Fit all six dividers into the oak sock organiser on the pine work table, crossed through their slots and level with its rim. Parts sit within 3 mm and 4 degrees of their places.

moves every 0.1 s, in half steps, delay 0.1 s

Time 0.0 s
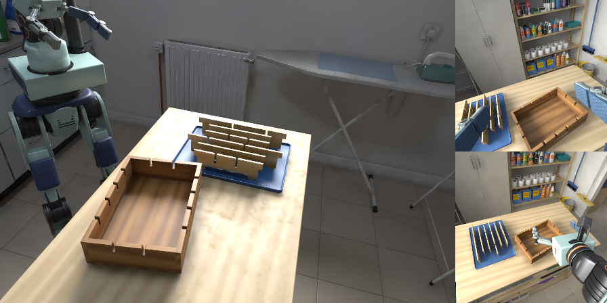C536 R421569444579543456455490411138e330500546

hold
B502498500
B508493500
B516486500
B524479500
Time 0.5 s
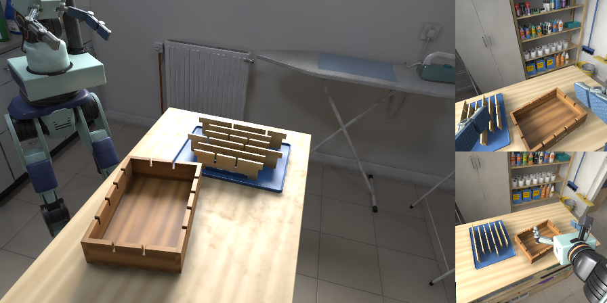C536 R421568442579543455455489411138e330500544

B530474500
B534470500
B537467501
B538466501
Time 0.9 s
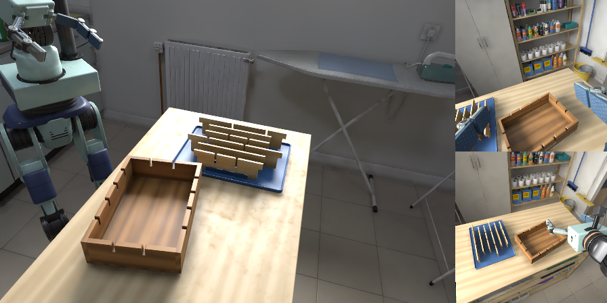C536 R422569421579543456455490411138e330500522

B537467500
B534470500
B531473500
B526478500
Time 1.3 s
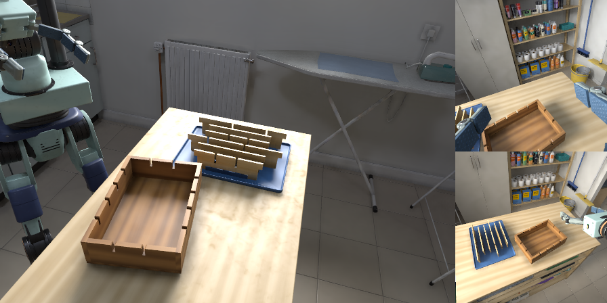C536 R422569402579543456456490411138e330500506

B519483500
B511490500
hold
hold
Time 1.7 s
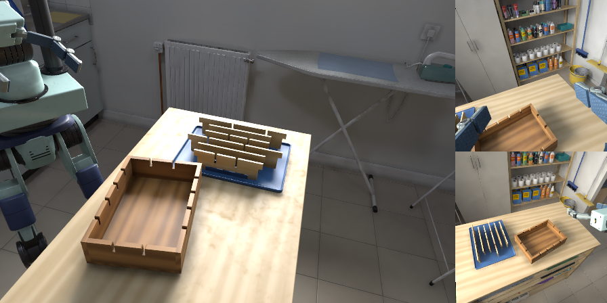C536 R422569392579543456456490411138e330500494

hold
hold
hold
hold
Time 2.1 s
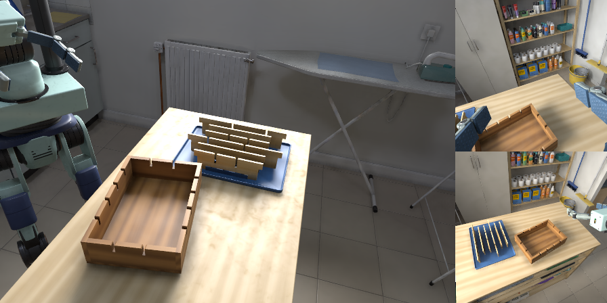C536 R422569393579543456456490411138e330500495

R511504510501490503460
R522508519504480506460
R531512528505472509460
R537514538504464511460
